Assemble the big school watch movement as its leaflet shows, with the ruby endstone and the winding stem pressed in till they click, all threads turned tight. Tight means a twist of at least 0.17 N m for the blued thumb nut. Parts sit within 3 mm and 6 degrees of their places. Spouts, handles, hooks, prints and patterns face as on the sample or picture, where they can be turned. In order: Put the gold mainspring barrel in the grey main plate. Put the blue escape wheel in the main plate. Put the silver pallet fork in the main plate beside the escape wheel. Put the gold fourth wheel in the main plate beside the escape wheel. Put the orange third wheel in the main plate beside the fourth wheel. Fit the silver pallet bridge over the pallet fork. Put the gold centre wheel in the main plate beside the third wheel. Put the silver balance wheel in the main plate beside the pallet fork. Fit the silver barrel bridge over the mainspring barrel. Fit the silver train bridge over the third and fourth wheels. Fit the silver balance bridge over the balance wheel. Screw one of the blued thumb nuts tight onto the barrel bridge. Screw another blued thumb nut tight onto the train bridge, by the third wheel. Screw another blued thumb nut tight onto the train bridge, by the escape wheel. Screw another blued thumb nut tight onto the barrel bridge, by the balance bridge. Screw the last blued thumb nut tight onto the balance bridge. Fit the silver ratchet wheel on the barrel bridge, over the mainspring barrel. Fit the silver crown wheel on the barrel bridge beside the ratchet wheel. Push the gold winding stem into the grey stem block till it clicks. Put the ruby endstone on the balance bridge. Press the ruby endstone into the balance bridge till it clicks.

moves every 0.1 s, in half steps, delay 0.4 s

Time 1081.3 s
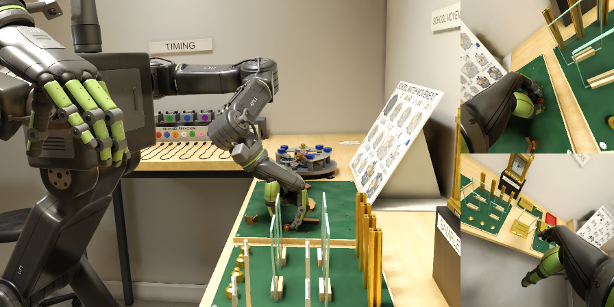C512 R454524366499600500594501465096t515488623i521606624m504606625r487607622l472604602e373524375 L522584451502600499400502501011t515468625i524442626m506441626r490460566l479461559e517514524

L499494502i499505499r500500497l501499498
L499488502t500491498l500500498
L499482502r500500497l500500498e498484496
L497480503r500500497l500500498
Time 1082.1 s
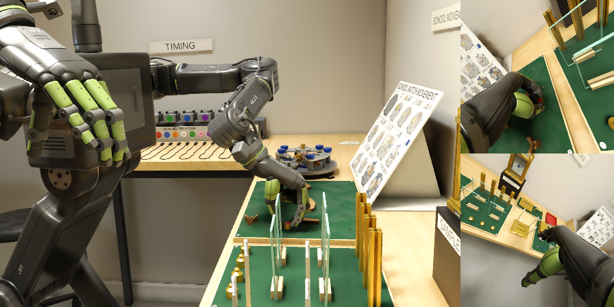C512 R454524366499600500594501465096t515488623i521606624m504606625r487607622l472604602e373524376 L522582451502600500400502501009t515466625i524442626m506442625r491460560l479460554e517512524

Lr500499499l500499499
hold
L497496503
L500484513r500499499
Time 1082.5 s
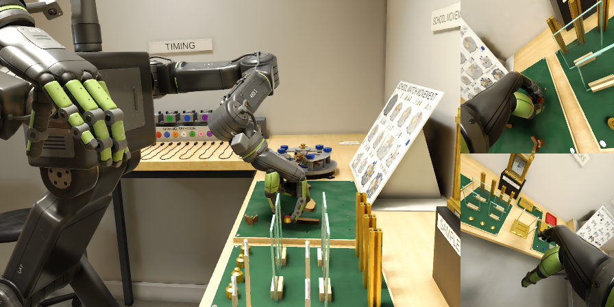C512 R454525366499600500594501465096t515488623i521606624m504606625r487607622l472604602e373524376 L522579451502600500400502501009t515466625i524442626m506442625r490459558l478459552e517511524

L503474528500498500500
L507470558500496500500
L513470588500494500500r500499499e518474576
L515470605500494500500e515472589
L514468607502492501500e510476593
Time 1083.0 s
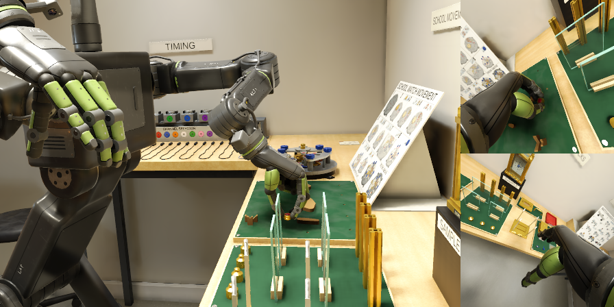C512 R454525365499600500594501465096t515488623i521606624m504606625r487607622l472604602e373524376 L522578453502600500400502501009t515466625i524442626m506442625r490458557l478458551e517510525

L514468607502492501500e503480595
L514472607500494500500e497482606
L514474607500494500500e488486604
L514476607502492501500e481490606
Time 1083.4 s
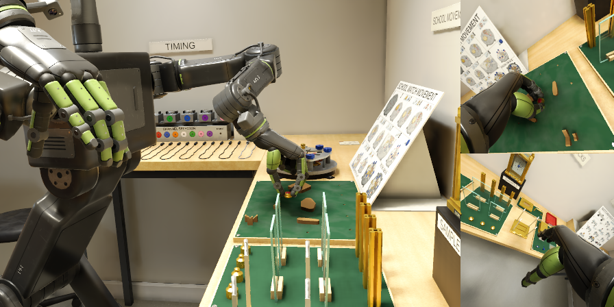C512 R454524366499600500594501465096t515488623i521606624m504606625r487607622l472604602e373524376 L526571474502600500400502495009t515466625i524442625m506442625r490457556l478458551e521504546

L514480607502492501500e473494607
L514484609500492500500e463500609
L514488609500494500500e453504606
L514490609502494501500e444508604
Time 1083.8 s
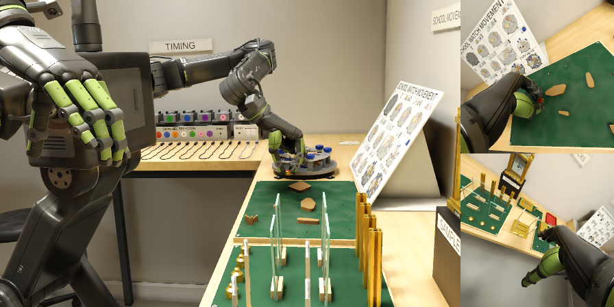C512 R454525366499600500594501465096t515488623i521606624m504606625r487607622l472604602e373524376 L529565494502600500400502491009t515466625i524442625m506442625r490457556l478458551e519501564

L516494608500492500500e435516602
L514496609500492500500e426524597
L514500609501492498500e419528594
L516502608501492498500
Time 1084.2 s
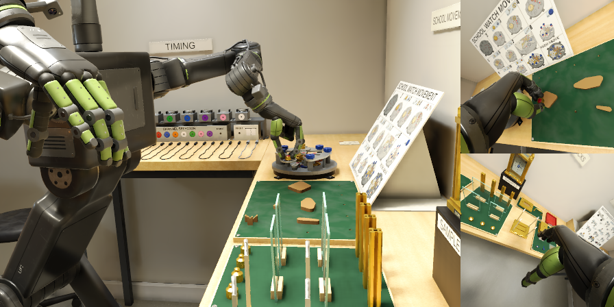C512 R454525366499600500594501465096t515488623i521606624m504606625r487607622l472604602e373524376 L533562521502600500401502485009t515466625i524442625m506442625r490457556l478458551e508502594

L514504607500494500500
L514504607500494500500
L513514593500494500500
L510524570501494498500
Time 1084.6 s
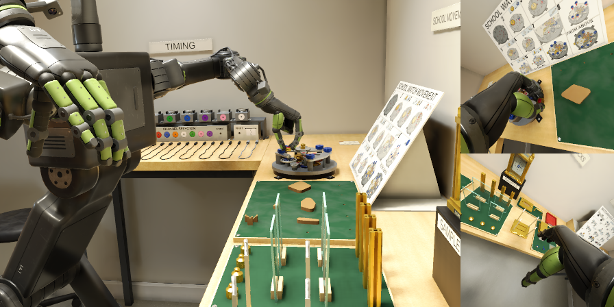C512 R454524366499600500594501465096t515488623i521606624m504606625r487607622l472604602e373524376 L536562544502600501402502479009t515466625i524442625m506442625r490457556l478458551e490508614

L506528541
L503528515
L502516501
hold
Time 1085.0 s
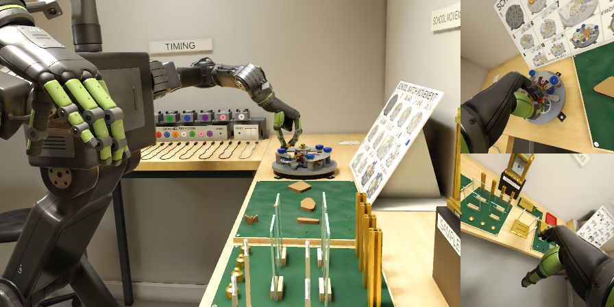C512 R453524366499600500594501465096t515488623i521606624m504606625r487607622l472604602e373524376 L539565563502600501403502475009t515466625i524442625m506442625r490457556l478458551e476513623

hold
hold
hold
hold
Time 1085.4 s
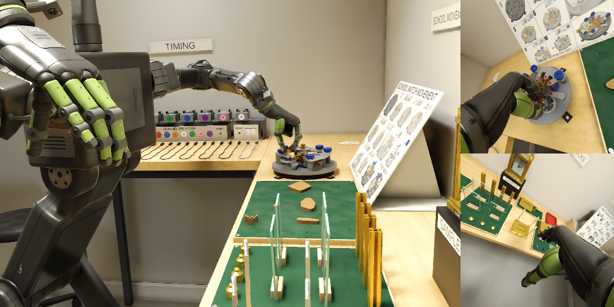C512 R454524366499600500594501465096t515488623i521606624m504606625r487607622l472604602e373524376 L539569566503600502403503475009t515466625i524442625m506442625r490457556l478458551e472515624

hold
L500500497
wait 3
L502504501499500502500
L502508501
L499508502
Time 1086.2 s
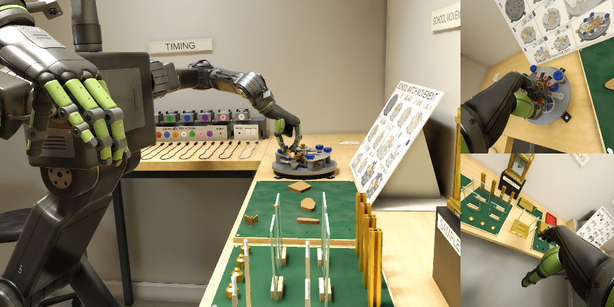C512 R454524366499600500594501465096t515488623i521606624m504606625r487607622l472604602e373524376 L539569566503600502403503475009t515466625i524442625m506442625r490457556l478458551e472515624

L499508502
hold
hold
hold
Lt501493498i500504499m500504499
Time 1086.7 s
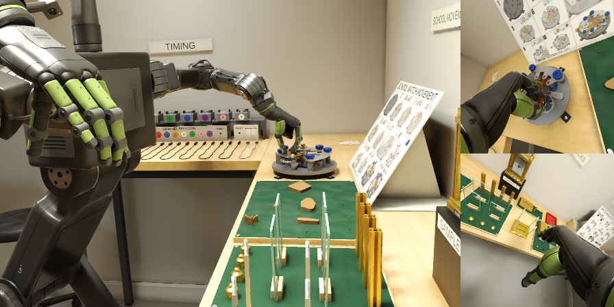C512 R454524366499600500594501465096t515488623i521606624m504606625r487607622l472604602e373524376 L539571566502600501403502475009t515466625i524442625m506442625r490457556l478458551e472515624

Lt500498500i500501500m500501500
Lt500501500i500499500m500499500
Lt500503500i499497500m500497500
Lt500505500i499495500m500495500
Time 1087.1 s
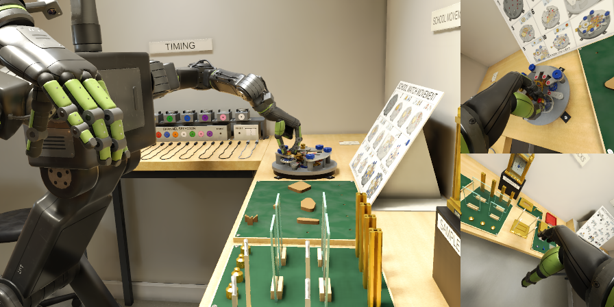C512 R453524366499600500594501465096t515488623i521606624m504606625r487607622l472604602e373524376 L539571566502600501403502475009t515466625i524442625m506442625r490457556l478458551e472515624

Lm500496500
hold
Lt500500499r500500503l500501501
L500496500t500499500r500501504l500502505
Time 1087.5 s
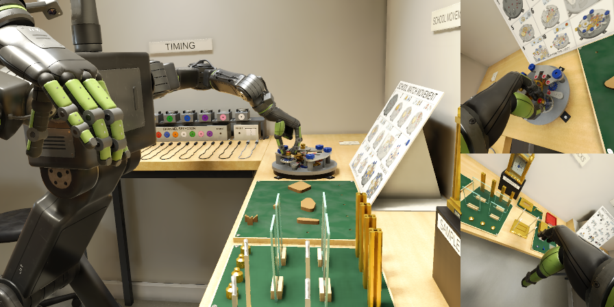C512 R453524366499600500594501465096t515488623i521606624m504606625r487607622l472604602e373524376 L539571566502600501403502475013t515468625i524440626m506440626r490457556l478458551e472515624

L500488500t500499500r500502507l500501504
L497478500r500501504l500501503
L491480505499500502500r500500504l501502503
L487486507r500500502l501501504
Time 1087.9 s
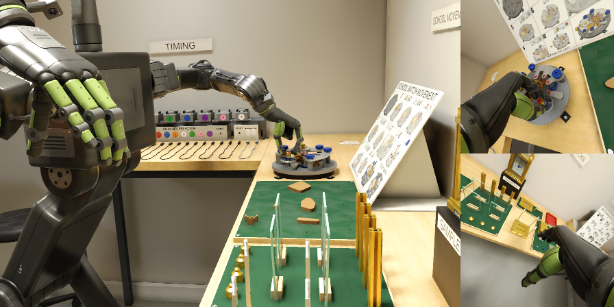C512 R454524366499600500594501465096t515488623i521606624m504606625r487607622l472604602e373524376 L539572566502600501403502475020t515471624i523436626m507436626r490458557l478459552e473515624

L489494504500500503500r500500502l501501502
L496498502r500500502l500500501
L500498500500500500500l500500501
Lr500501501
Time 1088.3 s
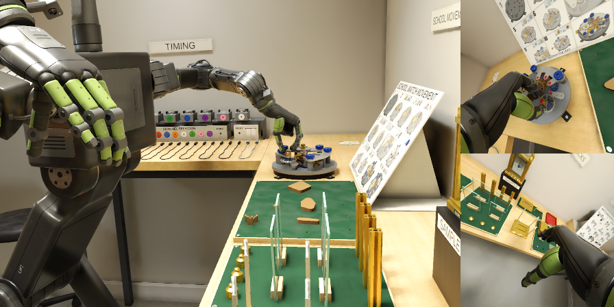C512 R454524366499600500594501465096t515488623i521606624m504606625r487607622l472604602e373524376 L538568566501600501403501475019t515470625i523436626m507436626r490459563l479461557e470515625

Lt500503500i498506500m497492500r500503494l501501496
Li498508500
Lt500503500i498508500r500502494
Li499505499
hold
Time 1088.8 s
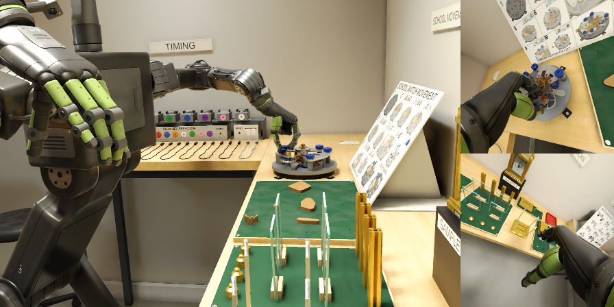C512 R454524366499600500594501465096t515488623i521606624m504606625r487607622l472604602e373524376 L537568567501600501403501475019t515470625i523436626m506436626r490459566l479461559e470515625

hold
hold
hold
hold
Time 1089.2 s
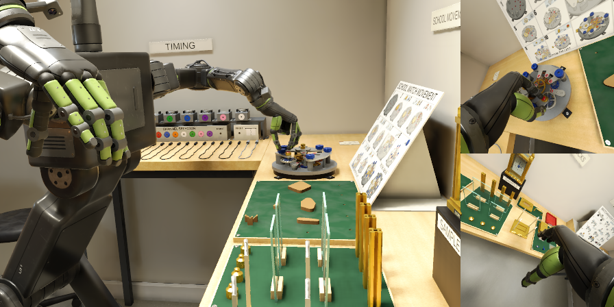C512 R454524366499600500594501465096t515488623i521606624m504606625r487607622l472604602e373524376 L537568567501600501403501475022t515474625i521445625m504428626r491462559l479463555e470515625

hold
L502504501
L500508503
L500512503
L500512503
L497514503
L496518505i501499502
L496522505i501499502
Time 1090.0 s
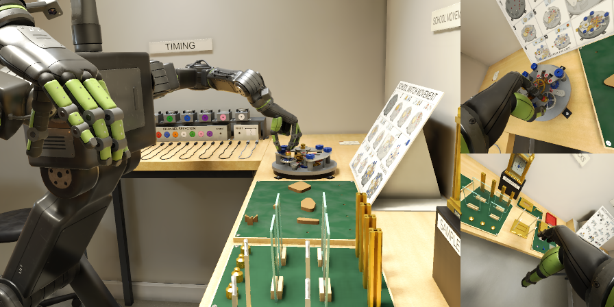C512 R454524366499600500594501465096t515488623i521606624m504606625r487607622l472604602e373524376 L537569567501600501403501475022t515474625i521445625m504428626r491462559l479463555e470515625

L495528506i501497502
L495530506i501493502
L493534505i501492502
Li500492501
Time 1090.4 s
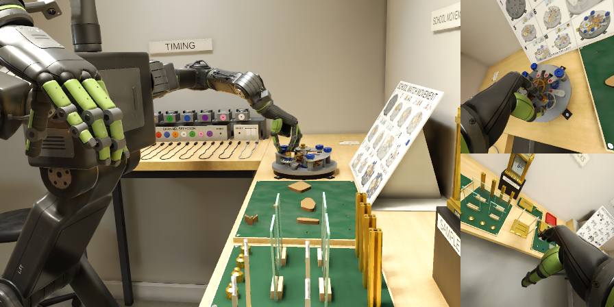C512 R453524366500600500594501465096t515488623i521606624m504606625r487607622l472604602e373524376 L538570567502600500403502475020t515474625i521448625m504428626r491462559l479463555e470515625

hold
Li500492501
Li500487503
hold
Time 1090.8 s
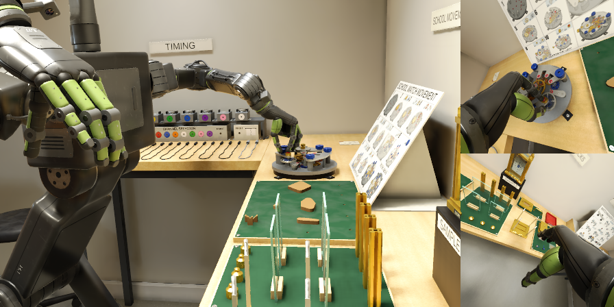C512 R453524366500600500594500465096t515488623i521606624m504606625r487607622l472604602e373524376 L538570567504600500403504475019t515474625i521450625m504428626r491462559l479463555e469515625

L492522504i500492504
L495514503i500498502
L496506502i500503501
L497498500i500505500
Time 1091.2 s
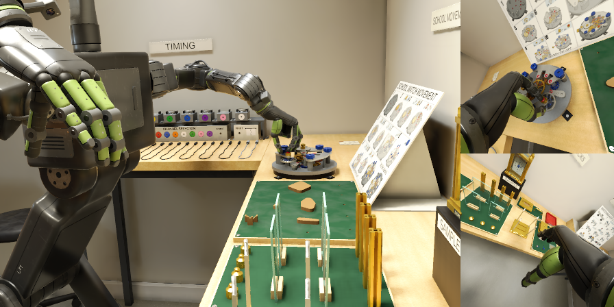C512 R453524366500600500594501465096t515488623i521606624m504606625r487607622l472604602e373524376 L538570567504600500403504475020t515474625i521449622m504428626r491462559l479463555e469515625

L497490500i500507499
L497486497i501504500
Li501497502
Li500494502
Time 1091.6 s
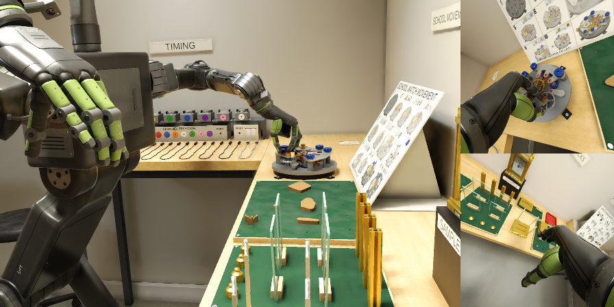C512 R453524366499600500594501465096t515488623i521606624m504606625r487607622l472604602e373524376 L538570567502600500403502475021t515474625i521447624m504428626r491462559l479463555e470515625

L502498501
Li500496500
Lt500497500i503489500m503508500r500498505l500499505
L504500498
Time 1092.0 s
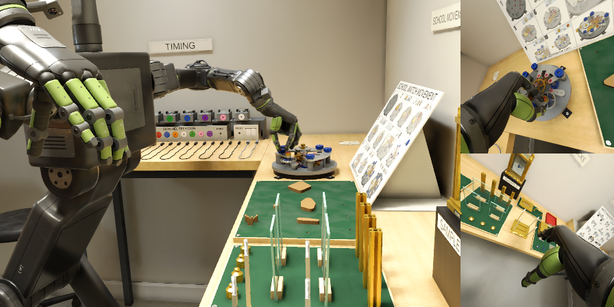C512 R453524366499600500594501465096t515488623i521606624m504606625r487607622l472604602e373524376 L537568567501600501403501475019t515474625i522450625m504428626r491462559l479463555e470515625

L509502495500500497500i502492500r500499504
L509510495m500502499l500499501
L507516498501500498500r499500502
L503516500
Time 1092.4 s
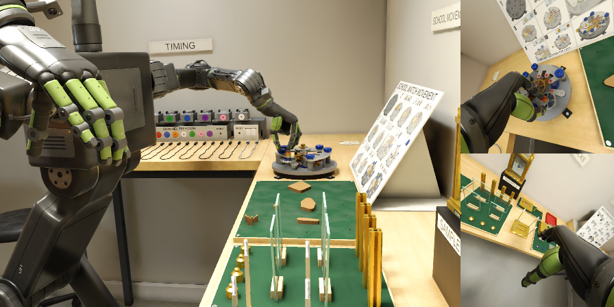C512 R454524366499600500594501465096t515488623i521606624m504606625r487607622l472604602e373524376 L537568567501600501403501475020t515472625i523441625m505432626r491461562l479462557e471515625

L500514500
L499508502r500499501
hold
L500500500
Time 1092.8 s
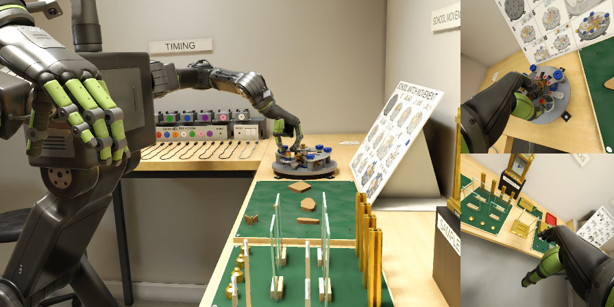C512 R454524366499600500594501465096t515488623i521606624m504606625r487607622l472604602e373524376 L539570566502600501403502475019t515471625i524436625m506436625r490461564l479461559e472515624

hold
Lt500494500i500505500m500504500
hold
Lt500494500i500506500m500504500
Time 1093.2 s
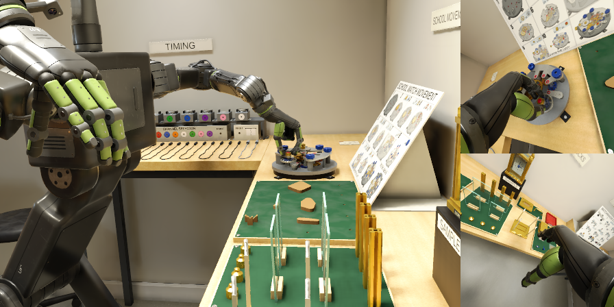C512 R453524366499600500594501465096t515488623i521606624m504606625r487607622l472604602e373524376 L539572566502600501403502475019t515471625i524436625m506436625r490460566l479461559e473515624

Lt500500499i500506500m500504500
Li500506500m500504500
Li500500499m500505500
Lt500494499i499503499m500500499
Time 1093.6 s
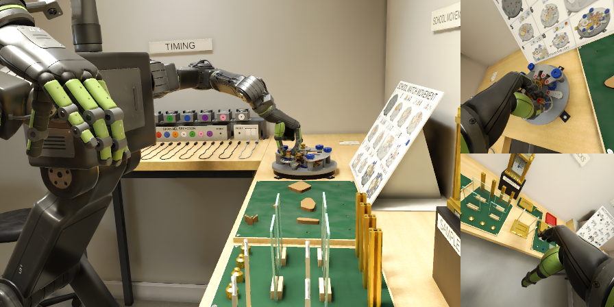C512 R453524366499600500594501465096t515488623i521606624m504606625r487607622l472604602e373524376 L539572566502600501403502475012t515468625i524441626m506440625r490460566l479461559e473515624

Lr500500498l500500499
Ll500499498
Lr500500497
Lt501495499m500501500r500499498
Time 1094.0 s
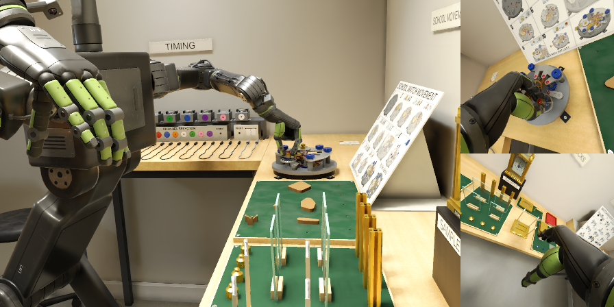C512 R454524366499600500594501465096t515488623i521606624m504606625r487607622l472604602e373524376 L539572566502600501403502475011t515470624i524443626m506443626r490460566l479461559e473515624

L500496503l501500499
L500494503
hold
L500496500
hold
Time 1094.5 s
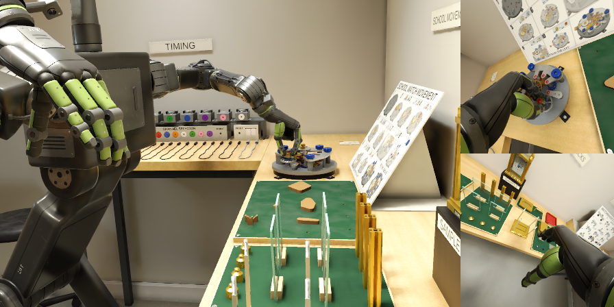C512 R453524366499600500594501465096t515488623i521606624m504606625r487607622l472604602e373524376 L539572566502600501403502475011t515468625i524443626m506441625r490460563l478460557e473515624

hold
Lt500496499i499503499
Lt500499500i500501500
Lt500501500i500499500m500499500
Lt500503500i500497500m500496500
Lt500505500i500495500m500494500
Lt500514499i499482499m500485500r500500501l500500501
Lt500511499i500485499r500500502l500500502
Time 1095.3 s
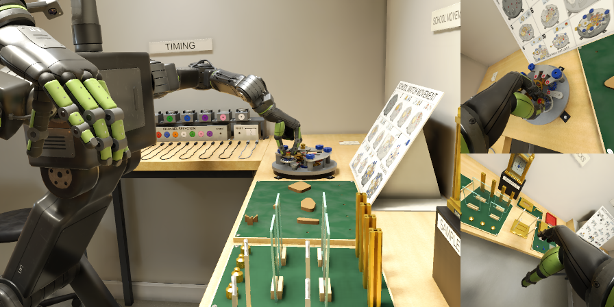C512 R454524366499600500594501465096t515488623i521606624m504606625r487607622l472604602e373524376 L539572566502600501403502475012t515469625i524442627m506442625r490459563l479460557e473515624

Lt500507499
Lt500501500r500500502
Ll500501501
L499496502i500501500
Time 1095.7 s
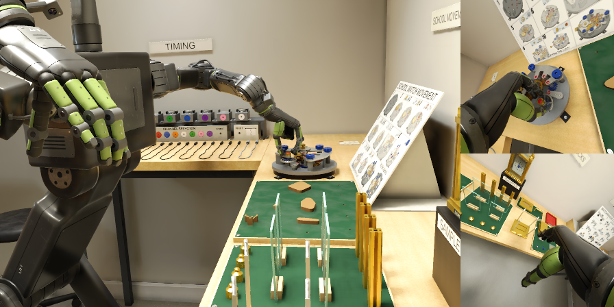C512 R454524366499600500594501465096t515488623i521606624m504606625r487607622l472604602e373524376 L539572566502600501403502475037t515480624i524428626m506428625r490459564l479460558e473515624

L499488502
L500476500
L502454501
L505434504
L517422511500504500500
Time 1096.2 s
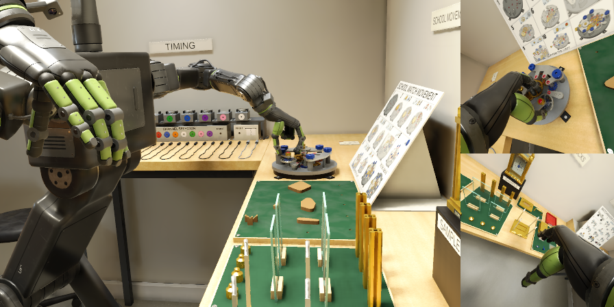C512 R454524366499600500594501465096t515488623i521606624m504606625r487607622l472604602e373524376 L539571566502600501403502475040t515481624i524425625m506426625r490459566l479461559e473515624

L529418521499508502500
L534422525500510503500
L532434524500510503500
L523454516
